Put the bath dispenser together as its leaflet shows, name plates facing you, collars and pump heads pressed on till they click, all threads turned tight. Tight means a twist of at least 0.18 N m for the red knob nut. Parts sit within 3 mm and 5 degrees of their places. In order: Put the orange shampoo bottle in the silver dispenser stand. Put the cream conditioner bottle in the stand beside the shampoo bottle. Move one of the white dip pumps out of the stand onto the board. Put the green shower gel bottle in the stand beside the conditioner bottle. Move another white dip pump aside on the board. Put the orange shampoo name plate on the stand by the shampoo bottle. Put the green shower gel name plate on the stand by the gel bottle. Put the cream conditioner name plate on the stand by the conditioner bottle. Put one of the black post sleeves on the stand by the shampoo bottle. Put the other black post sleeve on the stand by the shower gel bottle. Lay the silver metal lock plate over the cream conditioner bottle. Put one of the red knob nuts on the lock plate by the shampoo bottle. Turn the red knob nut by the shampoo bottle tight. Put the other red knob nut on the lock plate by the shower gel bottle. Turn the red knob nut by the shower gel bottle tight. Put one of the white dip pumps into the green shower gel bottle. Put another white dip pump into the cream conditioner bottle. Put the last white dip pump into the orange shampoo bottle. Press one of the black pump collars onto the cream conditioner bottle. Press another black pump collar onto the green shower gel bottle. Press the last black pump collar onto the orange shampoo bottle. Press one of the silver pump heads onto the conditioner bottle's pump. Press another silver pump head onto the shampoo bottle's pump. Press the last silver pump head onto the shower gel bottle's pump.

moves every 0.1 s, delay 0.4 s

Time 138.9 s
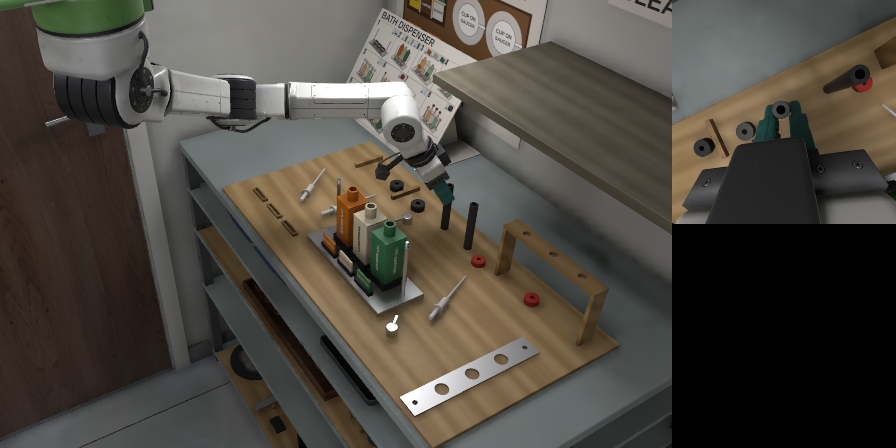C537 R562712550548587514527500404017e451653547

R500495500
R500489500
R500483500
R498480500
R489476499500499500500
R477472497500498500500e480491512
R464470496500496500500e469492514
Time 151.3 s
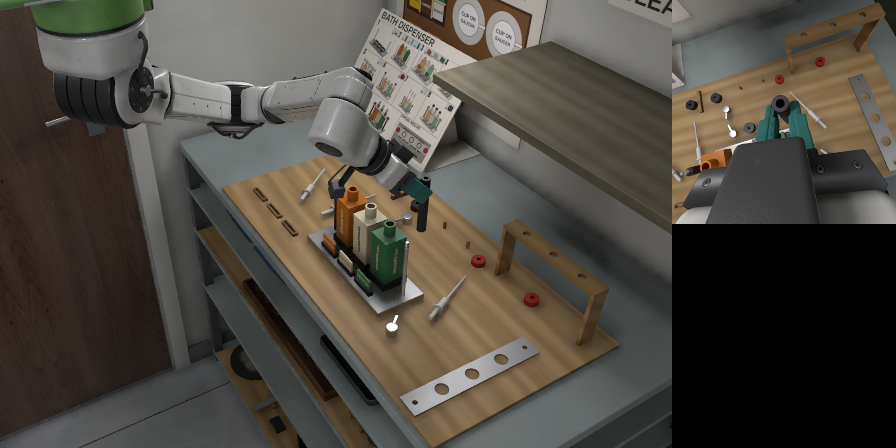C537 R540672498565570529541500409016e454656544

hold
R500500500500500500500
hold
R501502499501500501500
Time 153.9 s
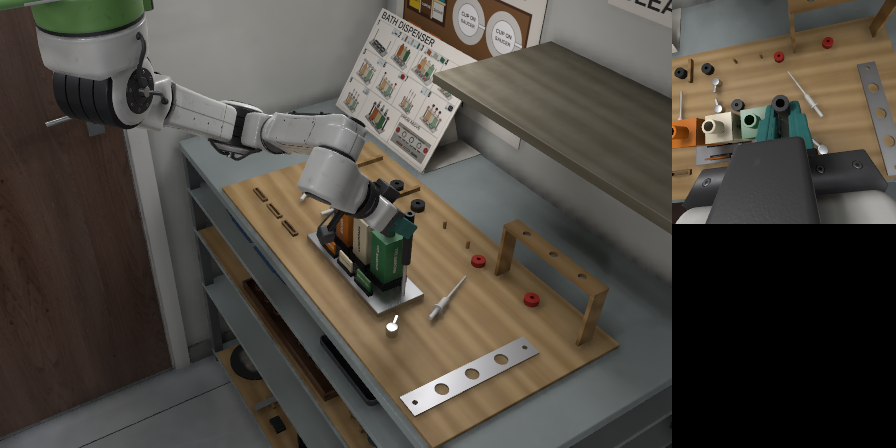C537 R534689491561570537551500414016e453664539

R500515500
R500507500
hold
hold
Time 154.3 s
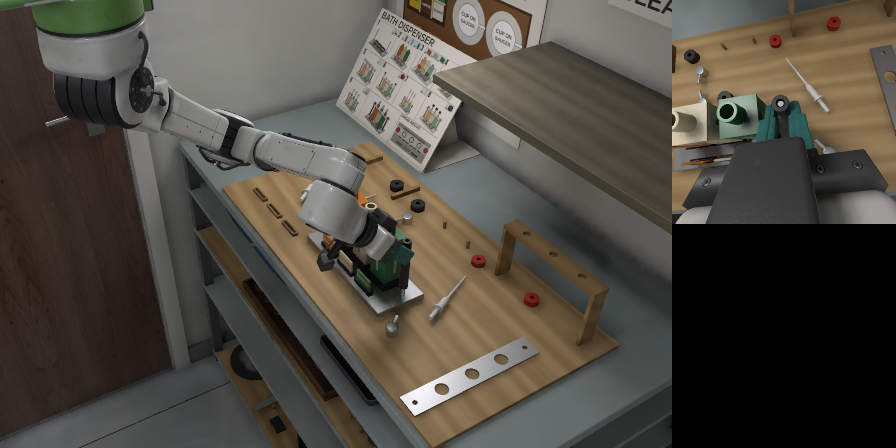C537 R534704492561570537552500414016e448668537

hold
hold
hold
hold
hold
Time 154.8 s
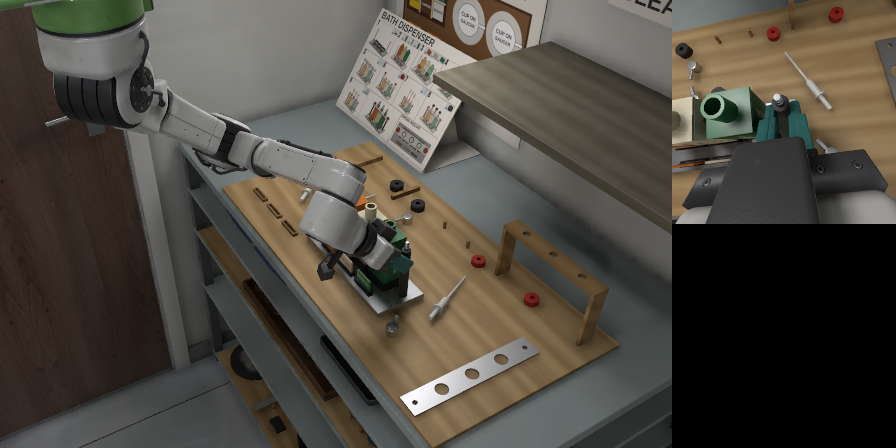C537 R534708492561571537552500414016e447670536

R500499500500500500510
R500499500500500500508
hold
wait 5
R500492500
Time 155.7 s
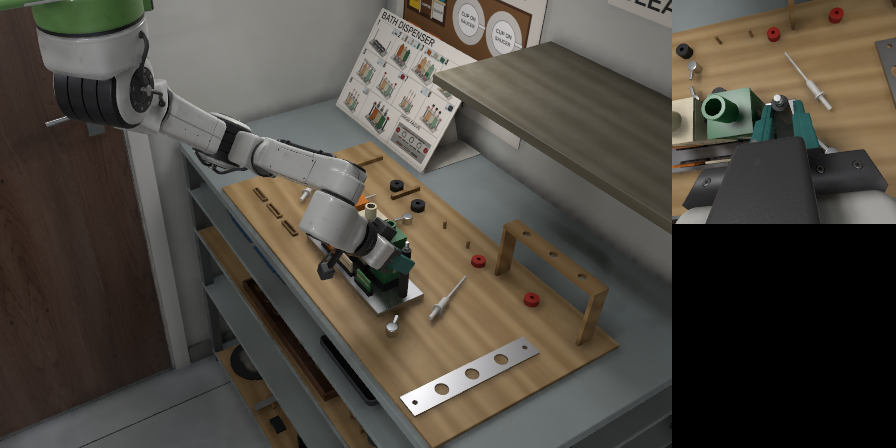C537 R534708492561571537552500414024e447669537

R500484500
R500475499
R500469499500500501540e510491505
R500461499498500503540e516487504
R502456496496500506540e524485501
R509463484494500510540e538487490
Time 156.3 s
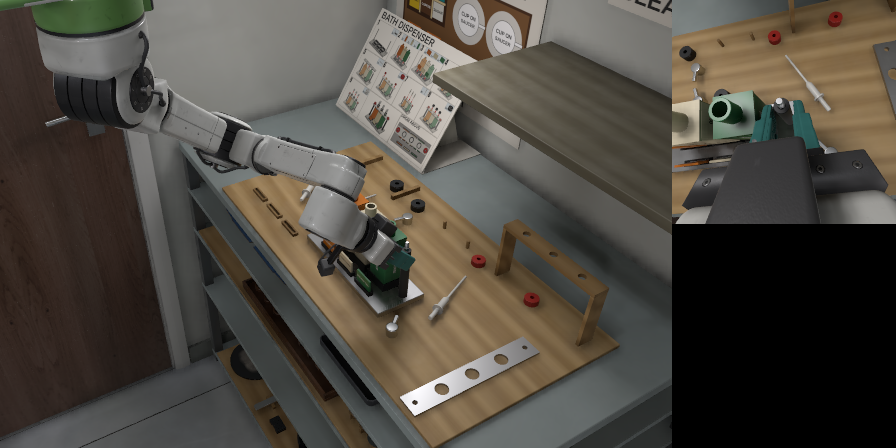C537 R534705492561570537551500414024e448669537

R518477471492500513536e548491478
R523500463492500515500e546497469
R525519460492500515500e538502465
R525530459491500514500e531505464
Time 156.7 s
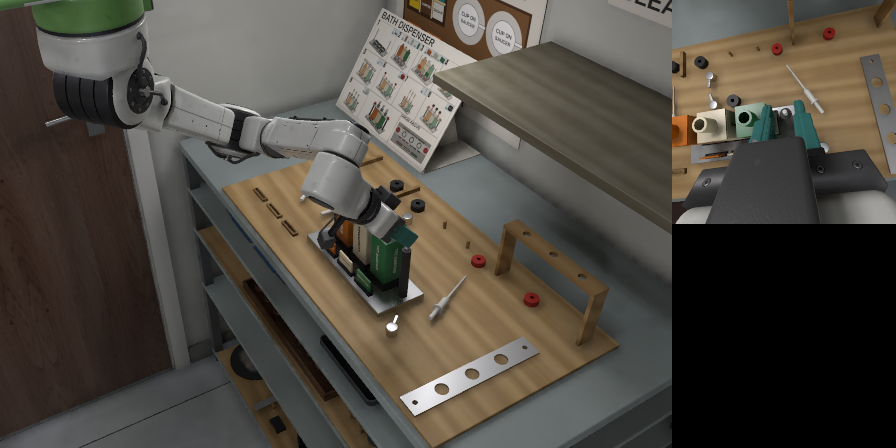C537 R534689491558574534551500414030e454664538

R524532460491501514500e528504464
R524533460491501514500e527502464
R524533460491500514500e526499462
R523534461491500514500e525497461
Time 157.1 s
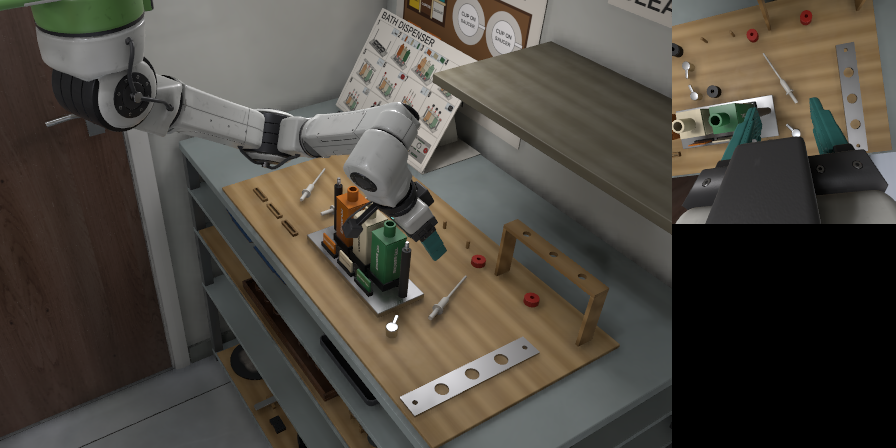C537 R543687477541588525551501414066e473662526

R522534463491500514500
R519535470492500512500
R514534477493500510500
R508529487496501506500
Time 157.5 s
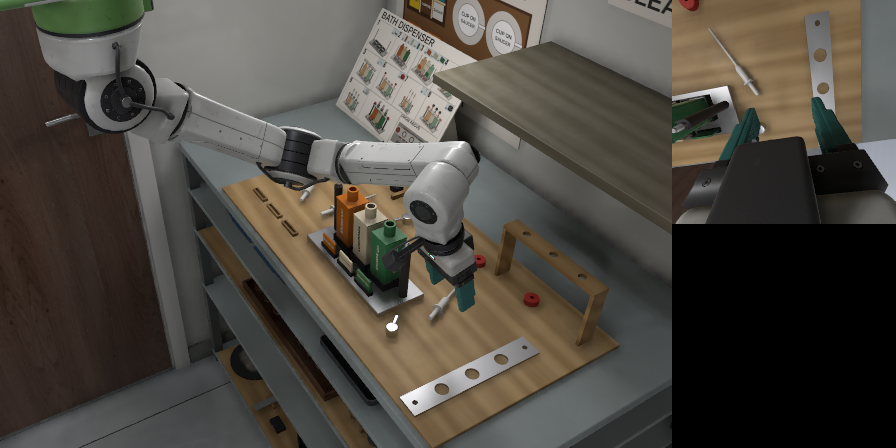C537 R553701460521597513551501414066e485663510

R504522495
R501513500
hold
hold
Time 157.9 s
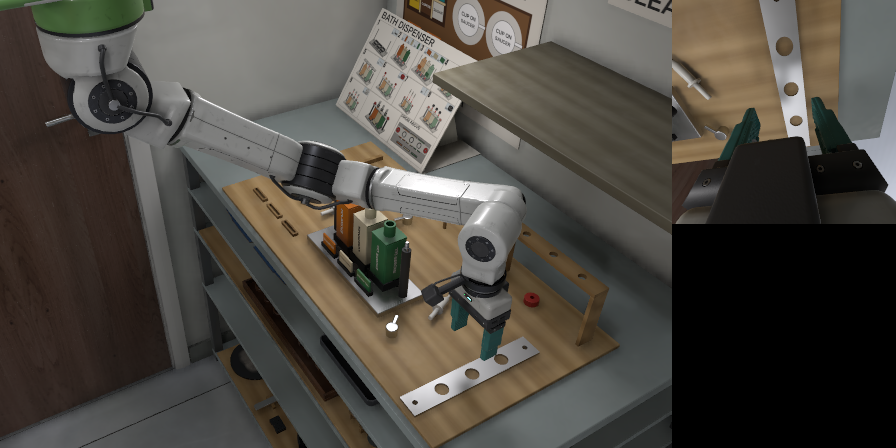C537 R561715446501600502551501414066e493661495

hold
R500506500
R500514500
R500520500
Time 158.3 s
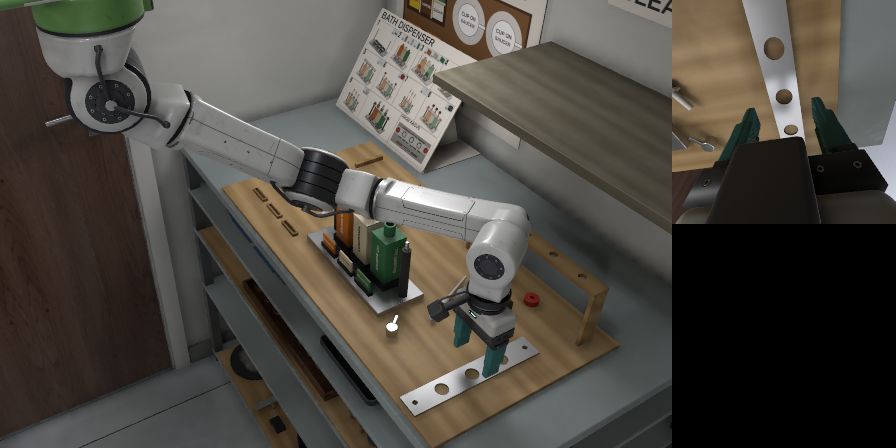C537 R562721445500600500550501413066e493661492

R500521501
R500518500
R500514500
R500507500
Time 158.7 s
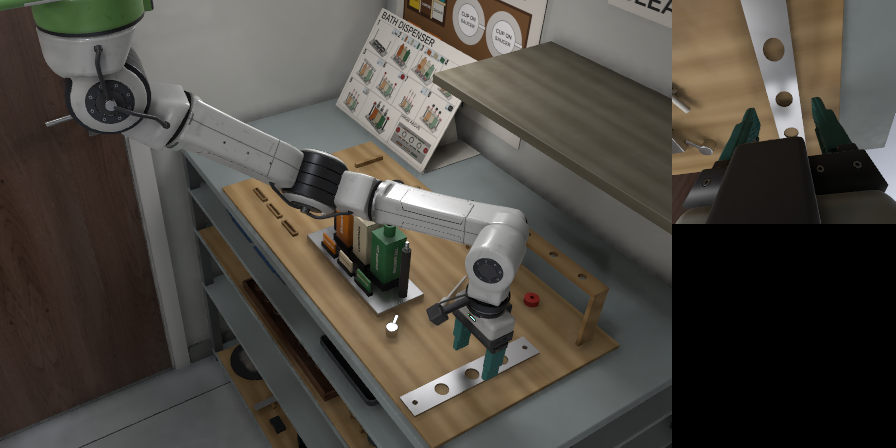C537 R562724445500600500550500413066e493662491

hold
hold
R500499500500500500467
hold
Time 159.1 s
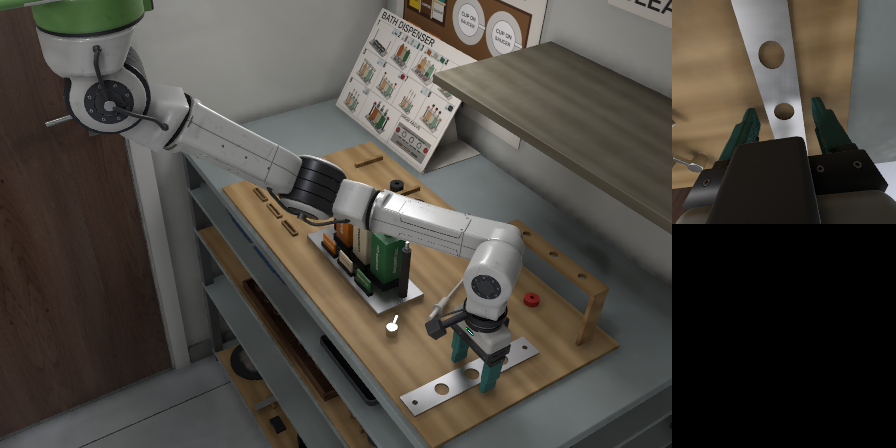C537 R562732445500600500550500413066e492664489

hold
hold
hold
hold
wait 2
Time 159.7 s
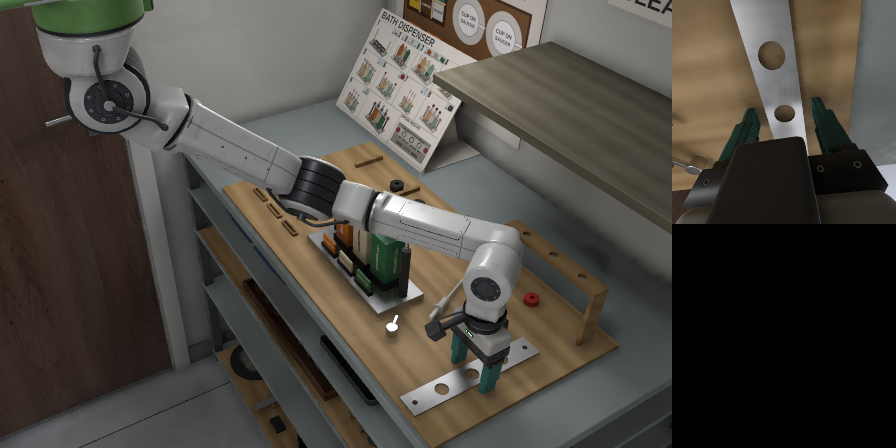C537 R562732445500600500550500413064e492664489

hold
hold
R500494500
R500487500
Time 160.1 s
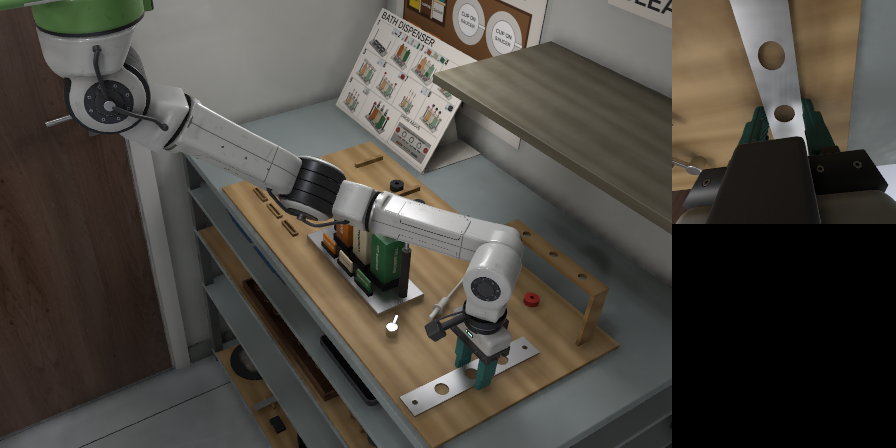C537 R562732445500600500550500413044e492664489

R500475500500501500500e503493508
R499465500500504500500e505489511
R497454502500512500500e506487515
R493449505500519501500e504486519
R483451513500523501500e498490526
R474457520500524501500e491493533
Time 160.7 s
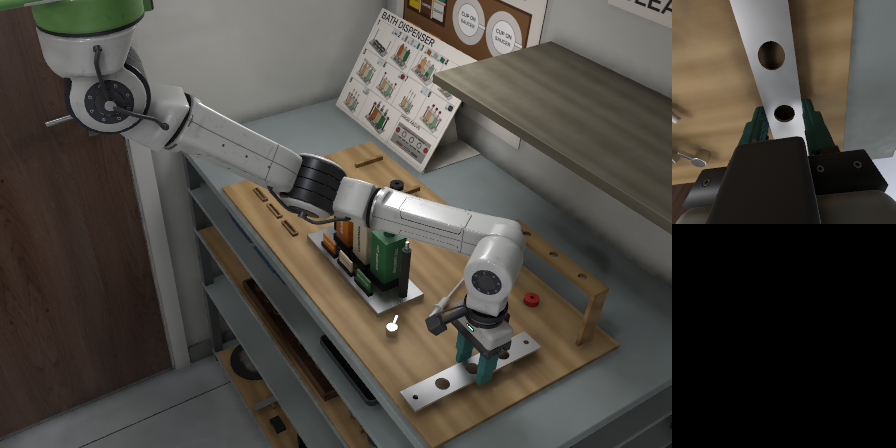C537 R562727445500600500550500413044e492663491

R465468526500524501500e486491544
R460478530500525501500e484483552
R457485533500525501500e480477557
R456487535500524501500e478472555
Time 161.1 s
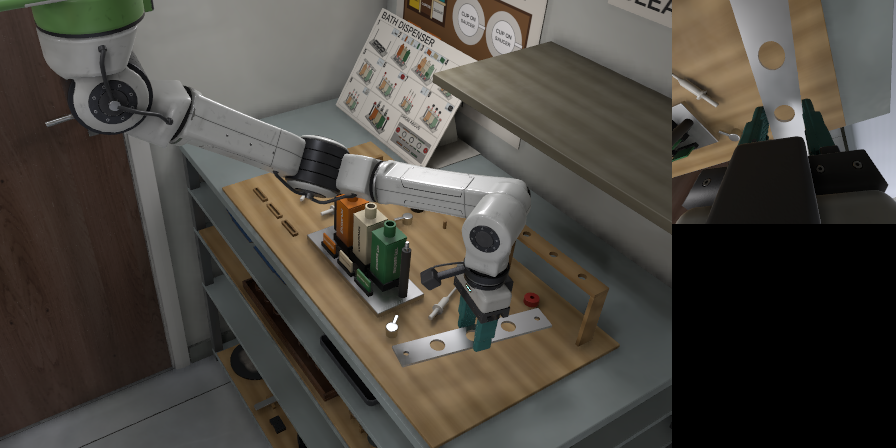C537 R558708448501600500528500404044e493658499

R458488538500524501500e472478550
R463488542500525501500e467485544
R470487546500525501500e464488539
R476487549500524501500e464485536
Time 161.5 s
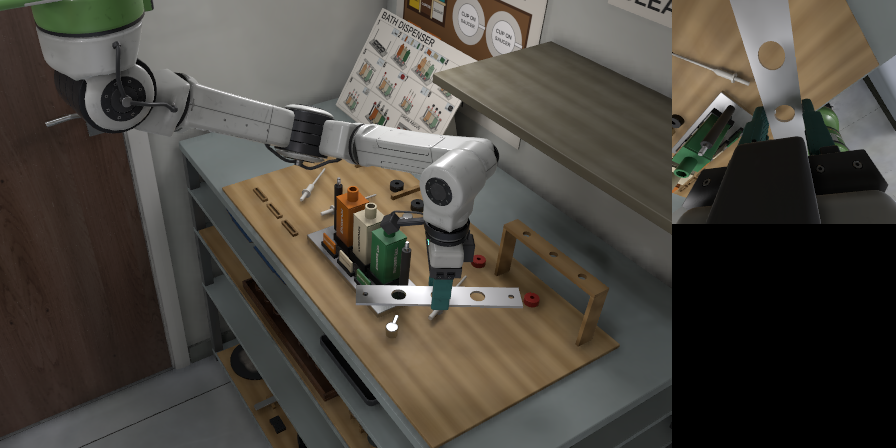C537 R543697460501600500492500400044e487652519

R483487553500524501500
R488488554501524501500
R492488554500524500500
R493490554500523500500
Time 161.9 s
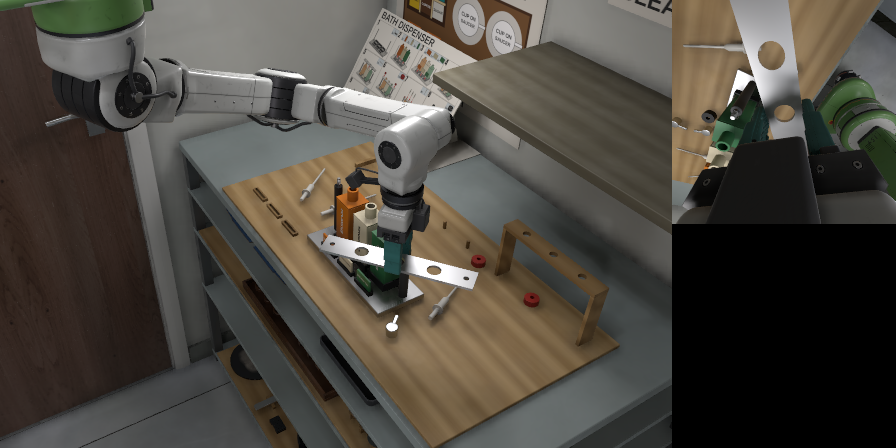C537 R527692477501600500458501409044e473645539

R493495550500520500500
R494502542501516500500
R496510527501510500500
R498514514e492501502
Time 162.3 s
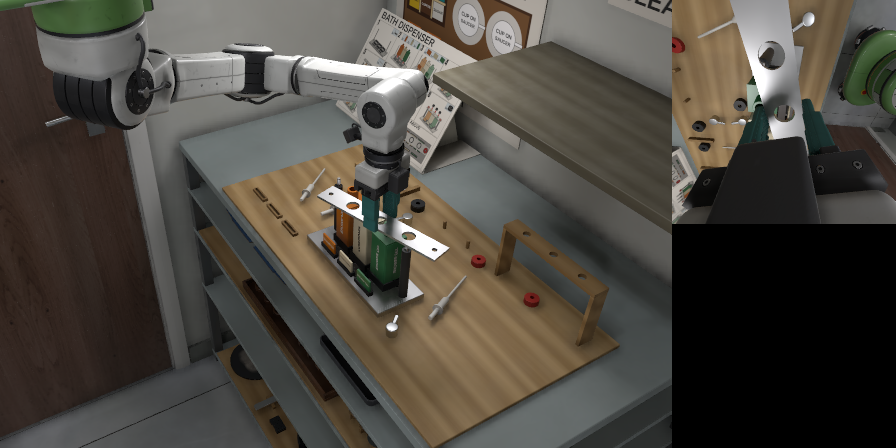C537 R522687499501600500429500430044e458638551

R499510505500501500500
hold
hold
hold
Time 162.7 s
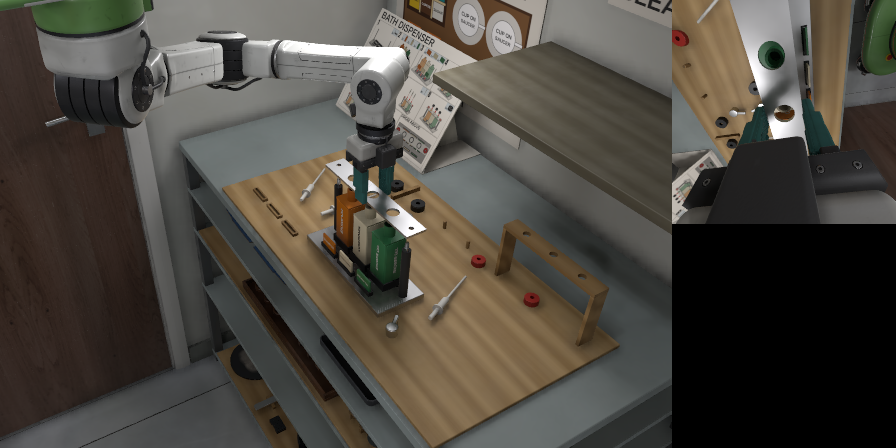C537 R519688517501600500414501448044e447635557

R499505499504500494500
R498509498506500490500
R498507498505500492500
R500503500
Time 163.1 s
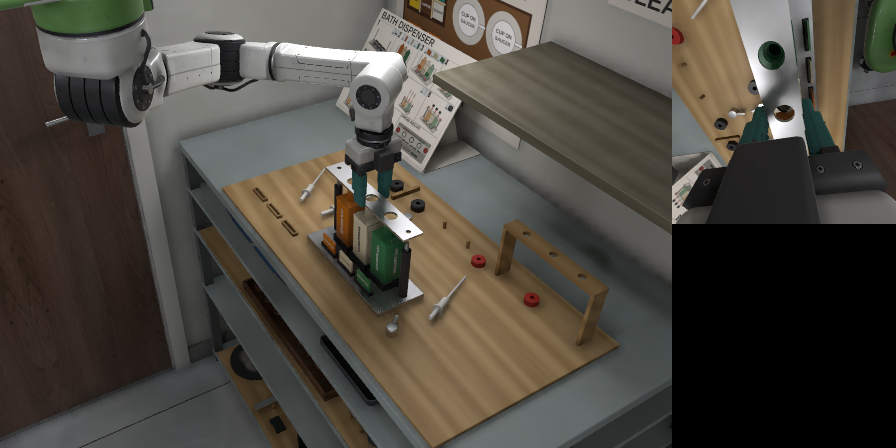C537 R519691518501600500414501449044e446636557

R501501501
R502501501
R501503500499500501500
R500506500
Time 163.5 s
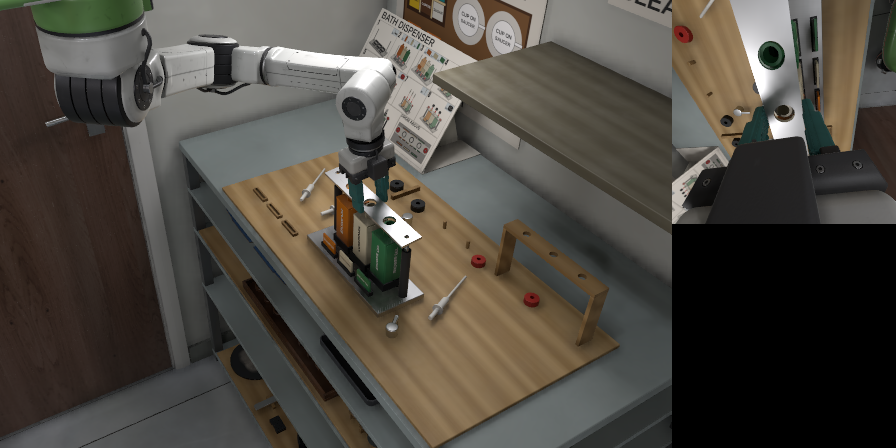C537 R519693518510599506415512449044e442638557

R500505500499500501500
hold
hold
hold
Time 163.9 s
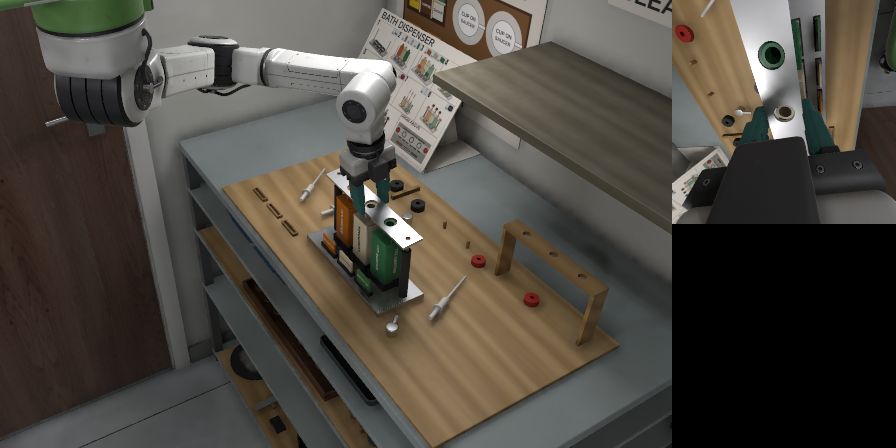C537 R519694518510599506415512449044e443638557

R499503500
R498506499
R498507499
R499505500
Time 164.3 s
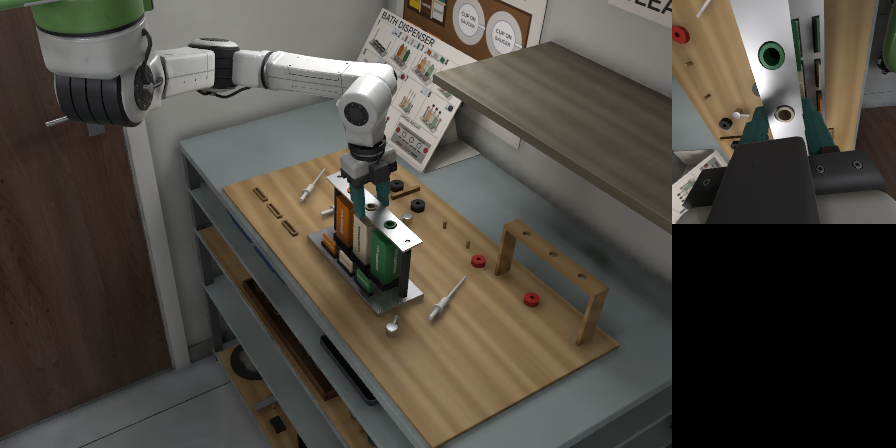C537 R519696518509599505414510449044e443639557

R500505500497500505500
R500504500495500509500
R501503500496500507500
R500500500
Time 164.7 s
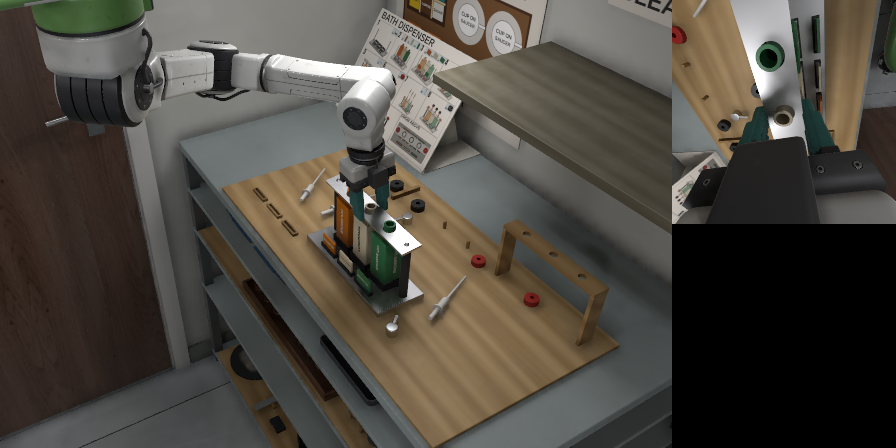C537 R519698518509599505414511449044e442640557

hold
hold
hold
R500500500500500500514
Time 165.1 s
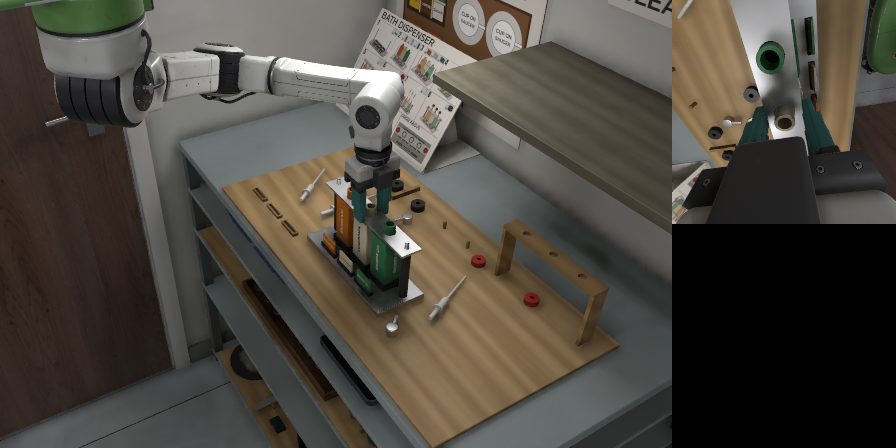C537 R519700518501600500414501449044e445641555

hold
hold
hold
hold
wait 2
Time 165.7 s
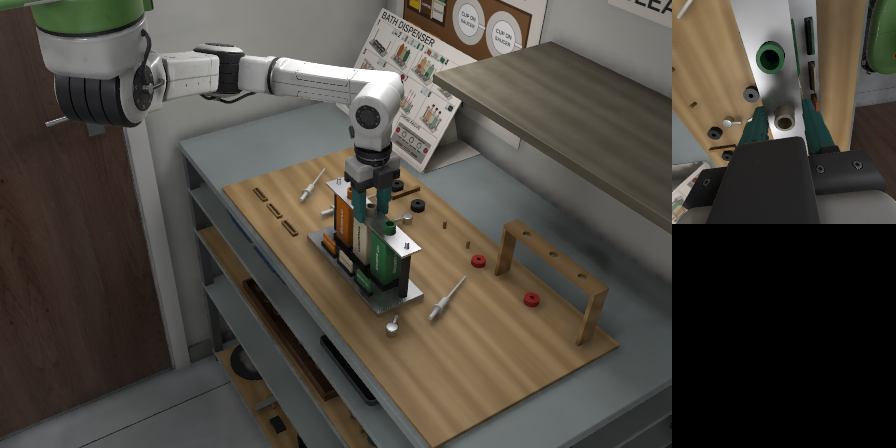C537 R519700518501600500414501449044e445641555

hold
R500496500
R501492500500500500493
R504485498499499499500
R510480495497497498500
R522479490494493496500e514495497
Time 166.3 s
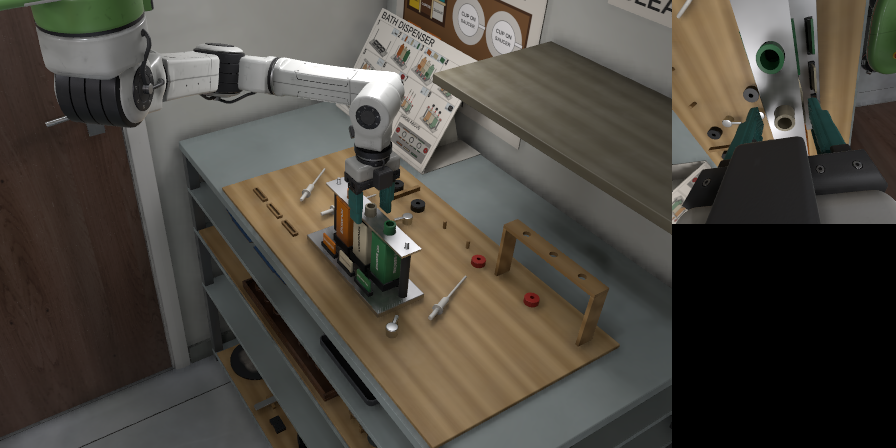C537 R519700518501600500414501449058e445641555

R534481485491489494500
R541484482490487493500
R543488482489486492500
R544494484490486490500
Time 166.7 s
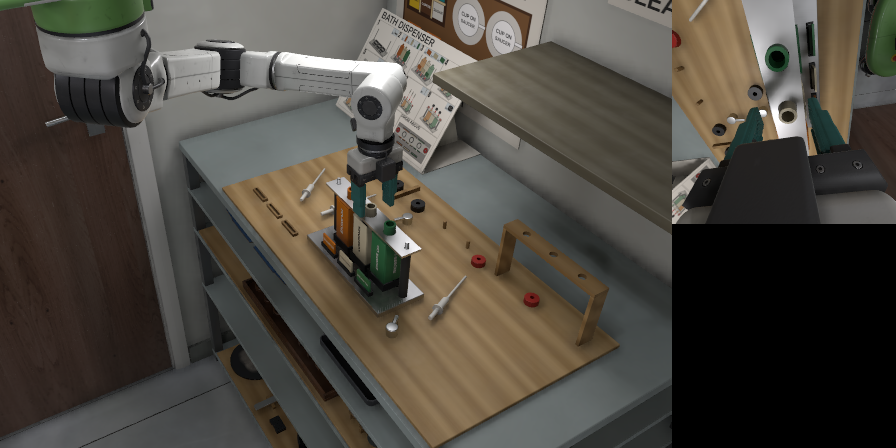C537 R521694517502600498415501448053e446639556

R545502488491487490500
R543512494491487490500e510517487
R538522499491486489500e503521488
R531528504493487488500
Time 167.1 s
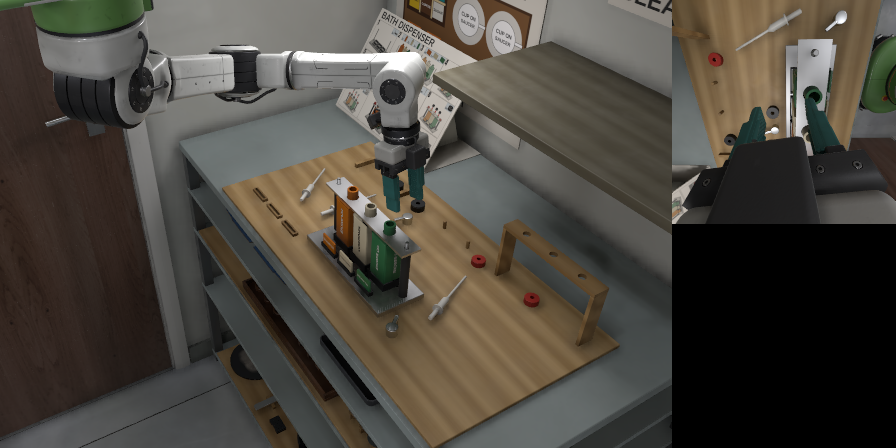C537 R537688510513598486426500433051e455641552

R525531507494488489500
R517527508496491492500
R512522507498495495500
R512520508
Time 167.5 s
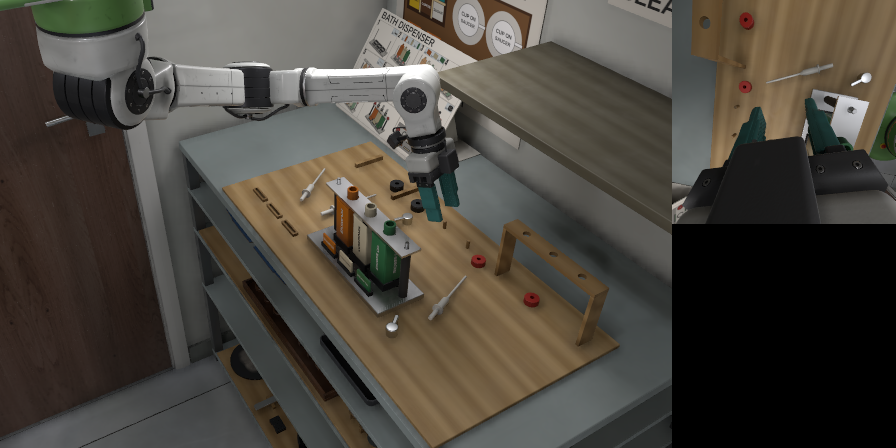C537 R555692507530593477440499420051e459648546

R515521510
R518521511
R519521511
R519522511
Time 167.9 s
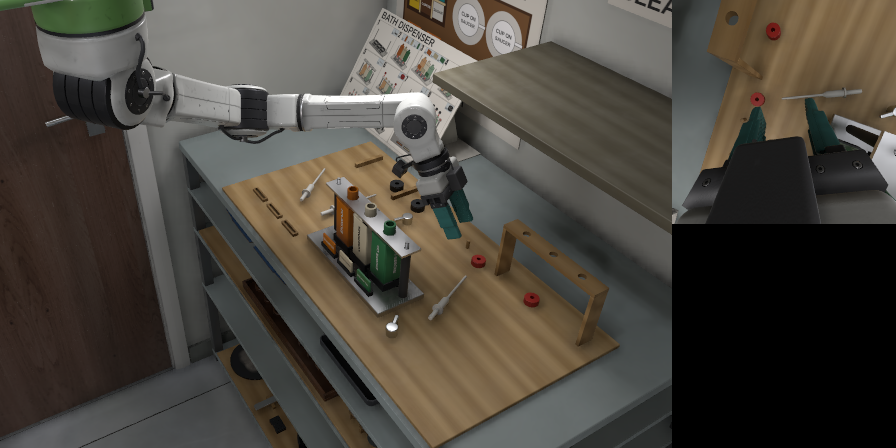C537 R563703510543587476451500413051e457657542

R519522512
R516521510
R512517507
R506510504
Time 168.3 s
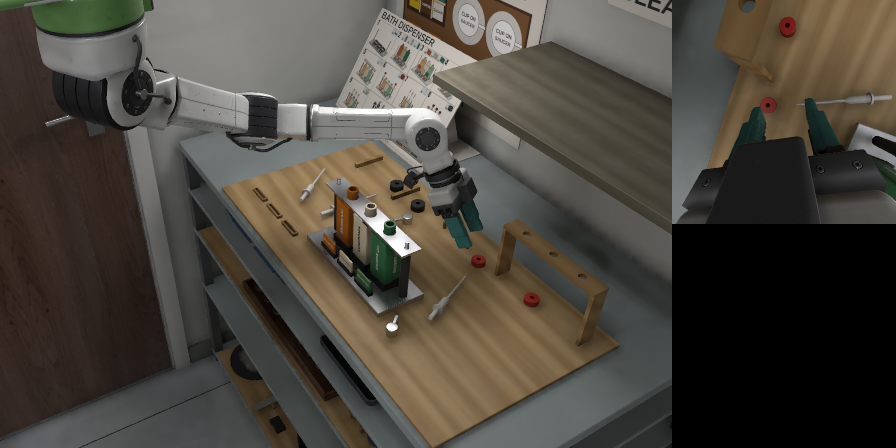C537 R570712514543587475451500413051e463658537

hold
hold
hold
R500500500
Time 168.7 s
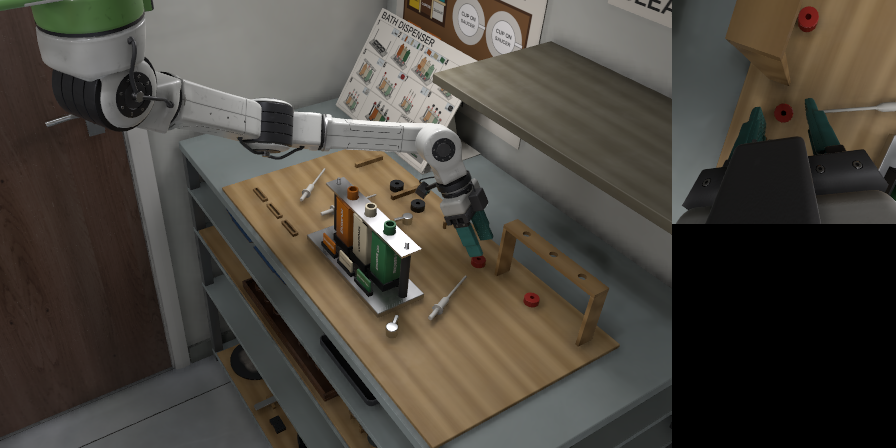C537 R577721518543587475451500413051e470659532

R500505500
R501514500
R501520500
R500520500
R500514499
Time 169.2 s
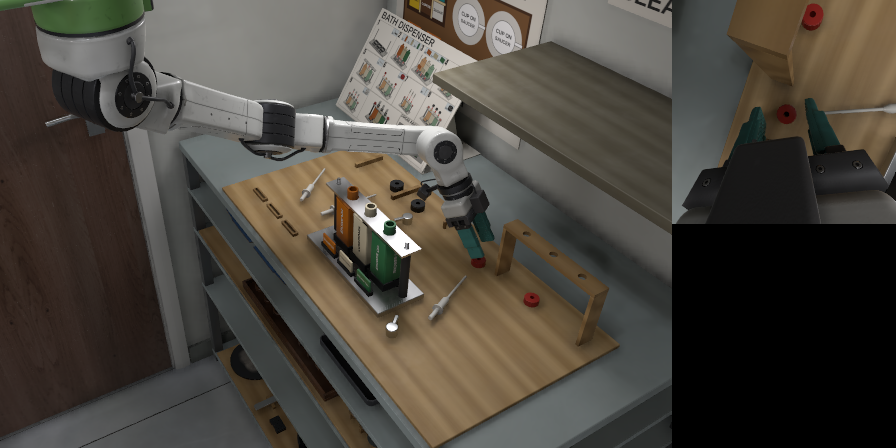C537 R578722519544587476451500413051e470659531

R500506500
hold
hold
R500500500500500500467
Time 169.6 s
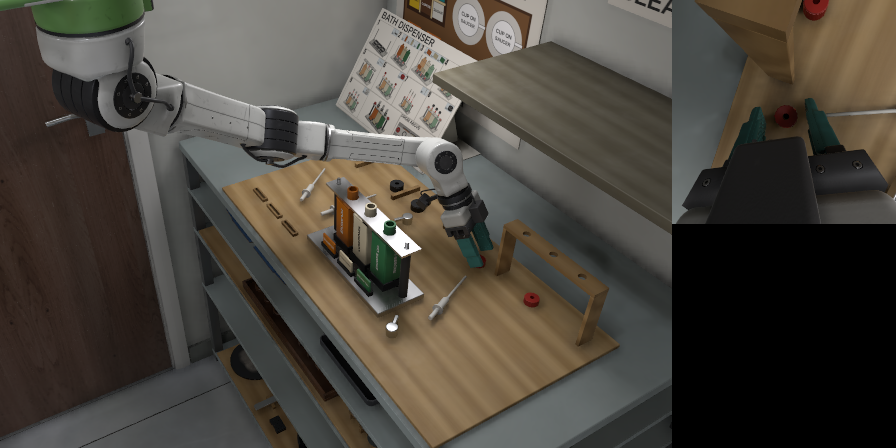C537 R578729519544587476451500413051e472661528

hold
hold
hold
hold
hold
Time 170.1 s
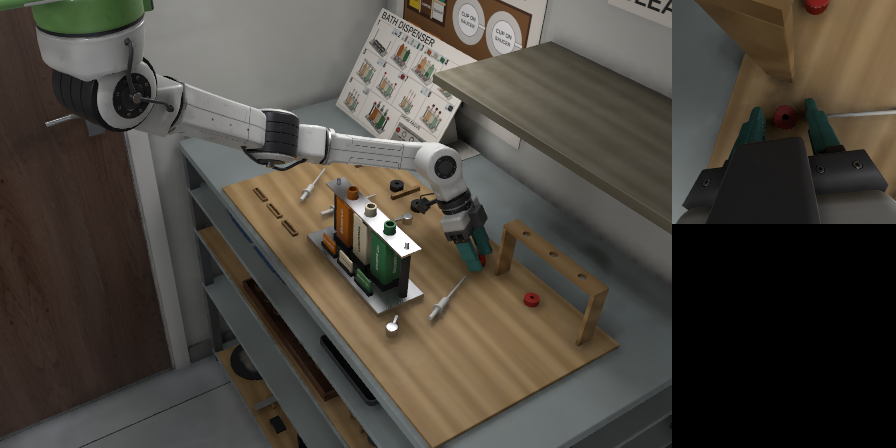C537 R578731519544587476451500413051e472661528

hold
hold
hold
hold
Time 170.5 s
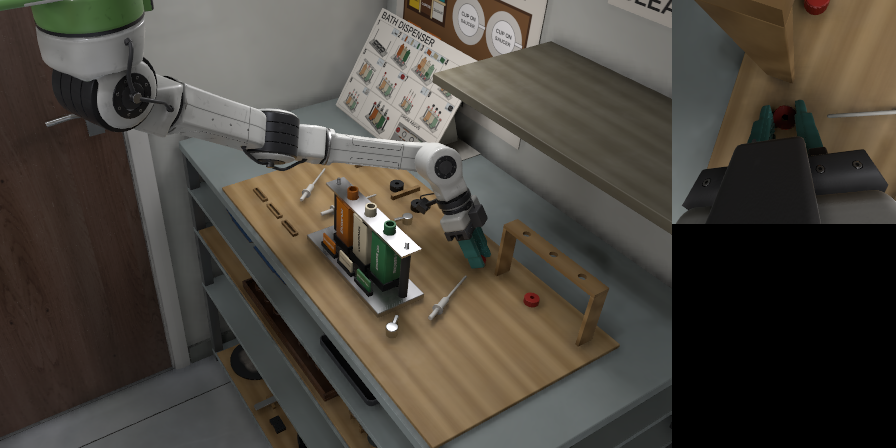C537 R578731519544587476451500413028e472661527

R499494500e499495505
R498487501
R493480507
R485478514
R474476524
R466475531
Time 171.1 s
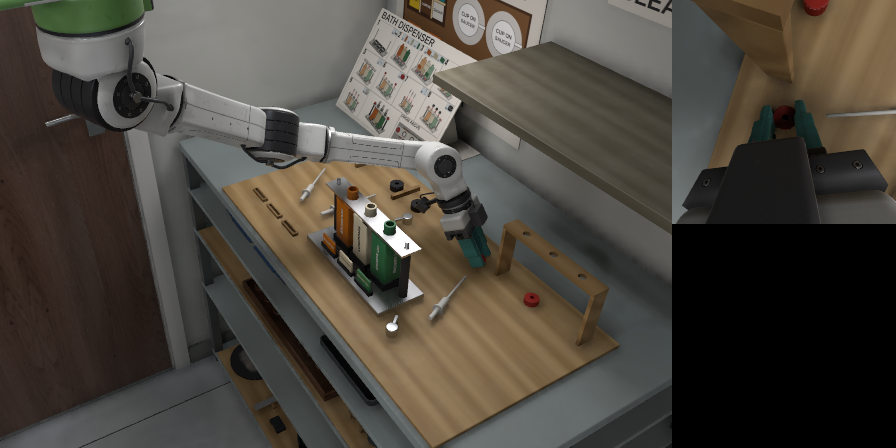C537 R578729519544587476451501413027e472661528

R462475535
R461476535e462496523
R460476532e461495521
R458475529e460496518
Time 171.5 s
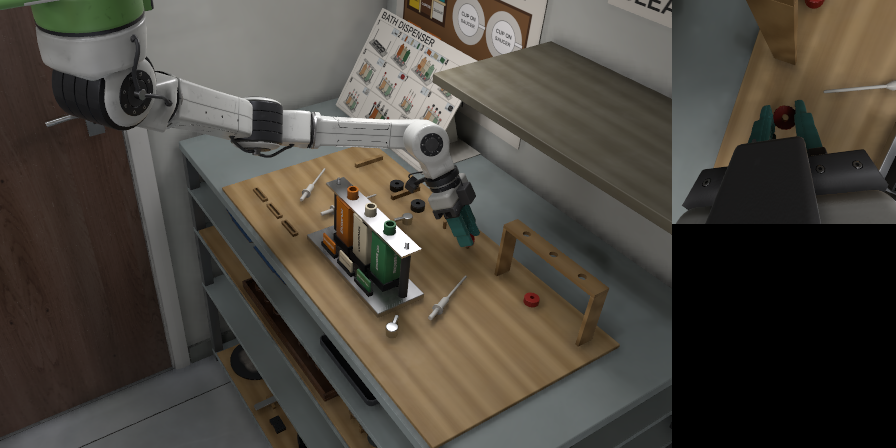C537 R570720526544587476451501413027e464660535

R454474523e457498514
R451475516499499501500e454499511
R449475507e453501508
R449476501e452501504
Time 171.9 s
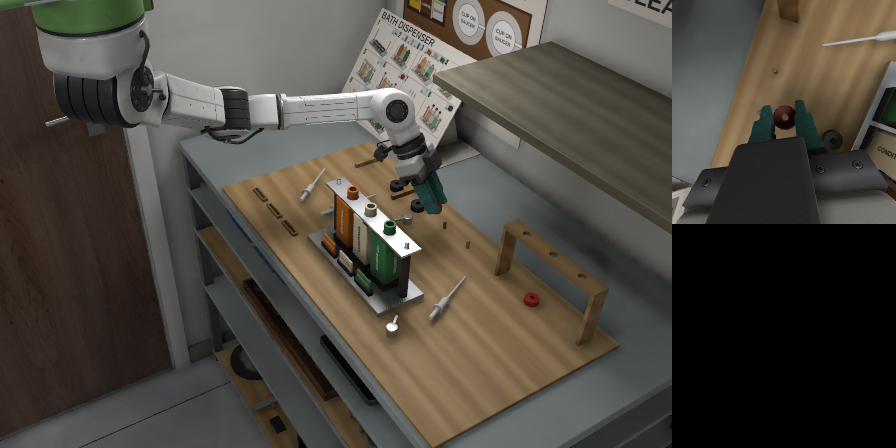C537 R554709540544587476451501413027e448659545

R448476497500501500500e452501501
R448477495e453501498
R451480494e457501496
R458485495
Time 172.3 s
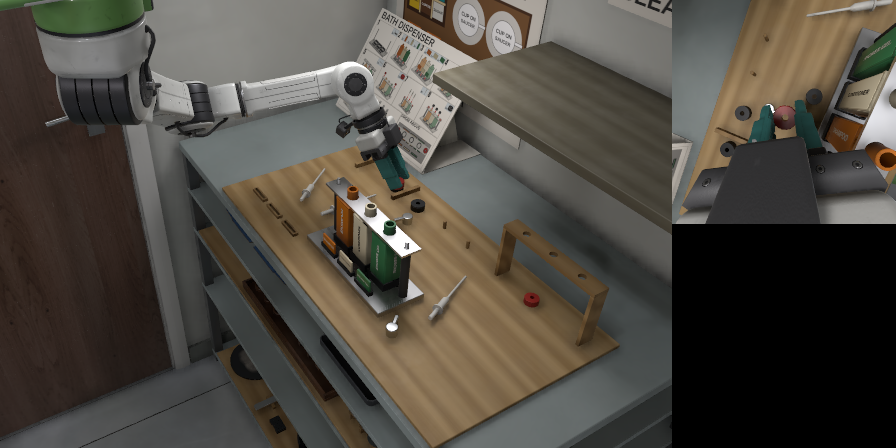C537 R533699546544587477452501412027e428659550

R469494496
R480502497
R490504498
hold
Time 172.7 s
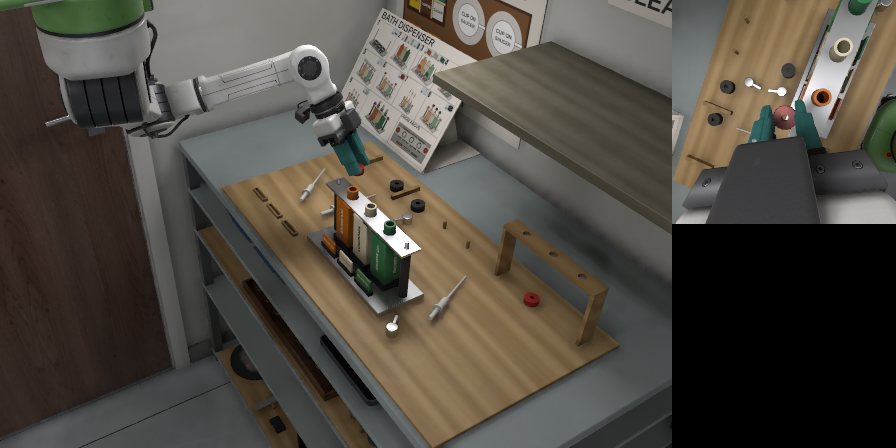C537 R512690544545586477452501412027e409659549

hold
hold
R500504500
R499509500
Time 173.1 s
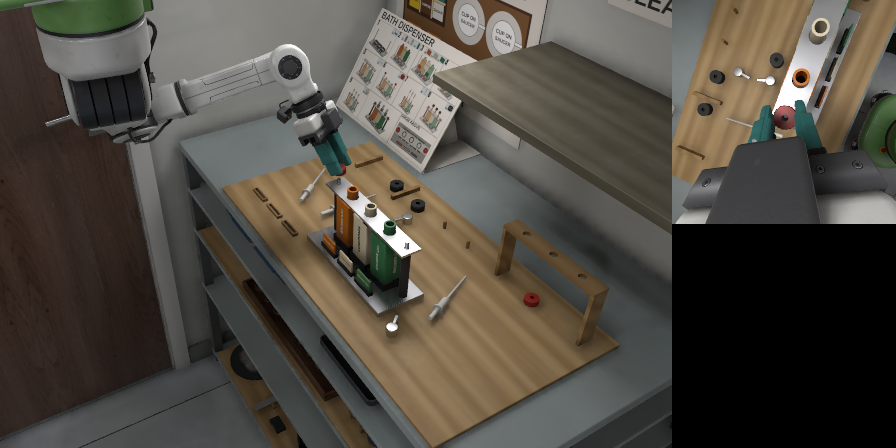C537 R505690543544587476452501412027e400661546

R499510500
R500508500
R500508499
R500508499
R499506499
